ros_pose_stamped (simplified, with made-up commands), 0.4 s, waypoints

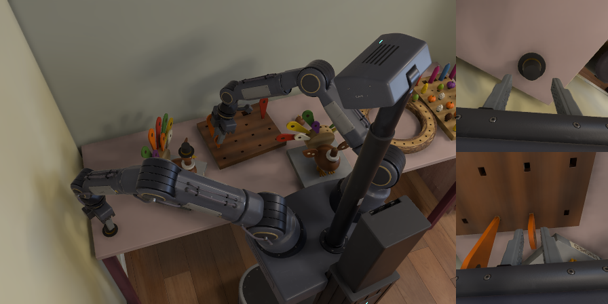R 525 151 81, 0 26 -97, -100 1 0, 24. L 367 634 76, 0 0 -100, -94 -35 0, 56. Base. Camera -413 538 1318, 55 -25 -79, -42 -91 0
right_pose: {position: {x: 0.5254, y: 0.1507, z: 0.0815}, orientation: {x: -0.698, y: 0.704, z: 0.091, w: 0.093}}
right_gripper: {position: 0.0236}
left_pose: {position: {x: 0.3672, y: 0.6344, z: 0.0757}, orientation: {x: 0.820, y: -0.572, z: 0.000, w: 0.001}}
left_gripper: {position: 0.0556}
base: {forward: 0.0000, left: 0.0000, turn_left: 0.000}

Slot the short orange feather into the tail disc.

right_pose: {position: {x: 0.5254, y: 0.1504, z: 0.0816}, orientation: {x: -0.699, y: 0.703, z: 0.091, w: 0.094}}
right_gripper: {position: 0.0000}
left_pose: {position: {x: 0.3672, y: 0.6345, z: 0.0757}, orientation: {x: 0.820, y: -0.572, z: 0.000, w: 0.001}}
base: {forward: -0.0001, left: 0.0000, turn_left: 0.000}
